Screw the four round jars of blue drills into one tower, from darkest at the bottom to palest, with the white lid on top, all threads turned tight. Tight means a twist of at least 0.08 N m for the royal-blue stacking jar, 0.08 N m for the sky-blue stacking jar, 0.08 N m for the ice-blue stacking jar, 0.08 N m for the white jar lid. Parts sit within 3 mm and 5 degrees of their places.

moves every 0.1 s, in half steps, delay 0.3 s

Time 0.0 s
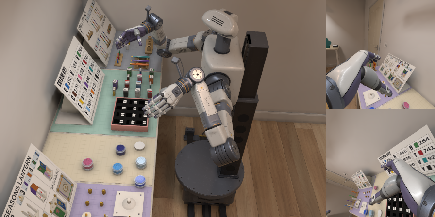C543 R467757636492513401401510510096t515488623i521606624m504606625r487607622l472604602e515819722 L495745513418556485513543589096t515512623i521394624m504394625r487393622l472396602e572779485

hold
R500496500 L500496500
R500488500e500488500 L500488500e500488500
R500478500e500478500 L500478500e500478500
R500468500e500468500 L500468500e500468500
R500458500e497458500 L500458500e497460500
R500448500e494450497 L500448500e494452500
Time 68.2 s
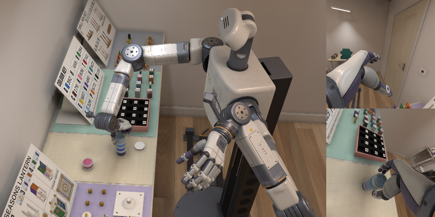C543 R462818537501600500550500587062t515508624i524585626m507585626r490540566l479539559e477739583 L522696397424556466491543590096t515512623i521394624m504394625r487393622l472396602e603730389

Rt501517497i499493498m499493497r500500498l500500498
R500502498500508500500t502530492i498488497m499488495r500500497
R500504500500544500500t503533491i499485497m499485495r500500497l501500497
R502506500500582500500t503534490i498482496m500482494r500500497e503520520
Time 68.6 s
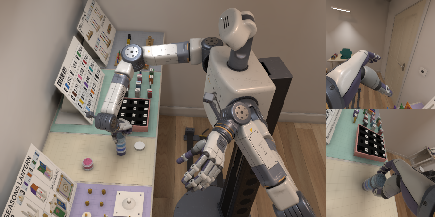C543 R463818537500600500550500587045t515515625i524575625m507576626r490540566l479539559e477739583 L522696398424556466491543590096t515512623i521394624m504394625r487393622l472396602e603730389

R500508502500602500500r500500497l501501498
R500510500500606500500r500500497l500500498
R500510500500608500500r500500497l500500498e509518560
R500510500500608500500e514514573
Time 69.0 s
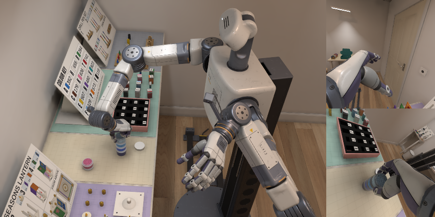C543 R463819537500600500574500568042t515518624i524575625m506575625r490540563l479539556e477742584 L522696397424556466491543590096t515512623i521394624m504394625r487393622l472396602e603730389

R498510500500606500500r500501497l500501498e519510583
R498510500500608500500e525508591
R498510500500608500500e531504594
R498510500500606500500t502533490r500501499l500501499e535500592
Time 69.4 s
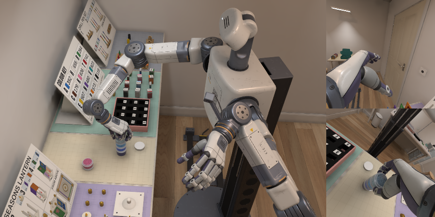C543 R463819537500600500599500487042t515518624i524575625m506575625r490540559l479540554e479745596 L522696398424555466491543590096t515512623i521394624m504394625r487393622l472396602e603730389

R498510502500608502500e539492592
R498510502500606502500e537484580
R496510500498596502500m499482495r500501499l500501499e529478560
R496512502500584500500
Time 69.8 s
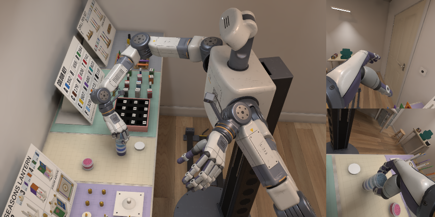C543 R463819536501600501562500422042t515518624i524575625m506575625r490541557l478541552e485745615 L522696398424555466491543590096t515512623i521394624m504394625r487393622l472396602e603730389

R496512502500572500500
R498512502500564500500e511484521
R500512502500560500500e515510519
R500512502502560500500e517528517
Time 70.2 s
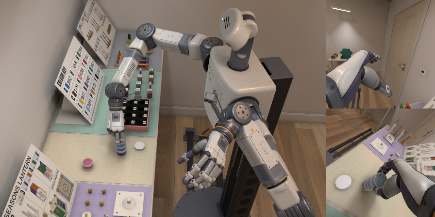C543 R463819536501600501507501400042t515518624i524575625m506575625r490542556l478542551e491741628 L523695398424555466491543590096t515512623i521394624m504394625r487393622l472396602e603730389

R500512502502566500500
R498512502502574502500
R496512504502586502500
R496510504502596502500
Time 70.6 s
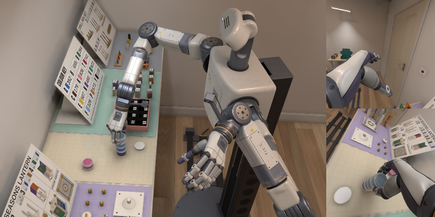C543 R463819536501600500463501407042t515518624i524574625m506575625r490542556l478542551e493741632 L522696397424556466491543590096t515512623i521394624m504394625r487393622l472396602e603730389

R496510502500604500500t501534490m500483495r499501500e489560453
R496510502500604500500e480554435
R498510502502572502500
R498510502504532502500
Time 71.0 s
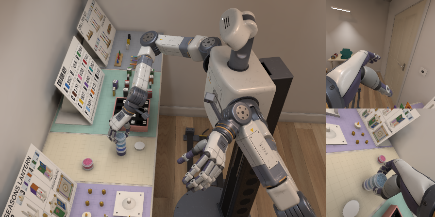C543 R463819536501600500412501453042t515518624i524574625m506575625r490542556l478542551e496752630 L522696397424556466491543590096t515512623i521394624m504394625r487393622l472396602e603730389

R498510504
hold
Rt501529492i499486497m500486496
R498506504t500513498i500494499m500494499
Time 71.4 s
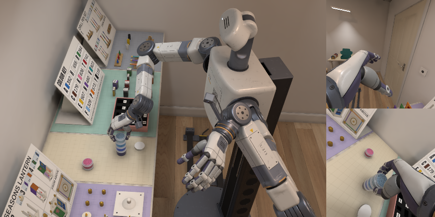C543 R463819536500600500400500493042t514517624i524574625m506575625r490543556l478542551e493760621 L522696397424556466491543590096t515512623i521394624m504394625r487393622l472396602e603730389

R498502504t500499500i500501500m500501500
R498502502t500497500i499503500m500503500
R500502500t500496500i499505500m500505500
Rt500487500i500514500m500514500r500498503l501498503
R502498500i500512500m500511500r501497504l500499503
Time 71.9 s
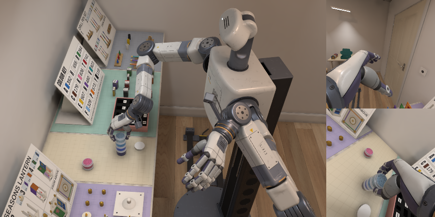C543 R463819536500600500400500494043t514516624i524574625m506575625r490543556l478542551e493760621 L522696397424556466491543590096t515512623i521394624m504394625r487393622l472396602e603730389

R502476500500504500500t501493500i500507500m500506500r500498506l500499503
R502448500500510500500t501500500l501497504
R518426507500514500500l501498504
R541418518500518500500t500502500r500500502e492476504
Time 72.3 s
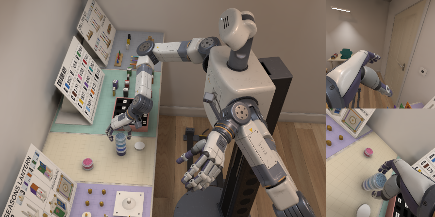C543 R463819537500600501400500493068t514505624i524587625m506587625r490541559l478541553e493760621 L522696398424556466491543590096t515512623i521394624m504394625r487393622l472396602e603730389

R570444530500520500500r500500502l500500502e501488510
R588482537500520500500r500500502e511508513
R582534535500518498500r500500502l500500502e519528509
R560576527502518498500
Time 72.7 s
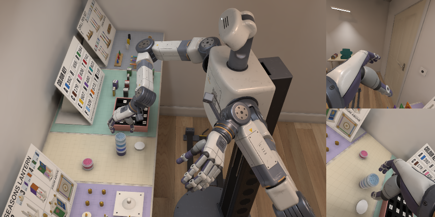C543 R467805538500600500400500503069t515505624i523588625m506588625r490540563l479539557e491756621 L522696397424556466491543590096t515512623i521394624m504394625r487393622l472396602e603730389

R533602516502520498500
R514610505500520500500
R504596500500518500500e517544483
R502576500500514500500
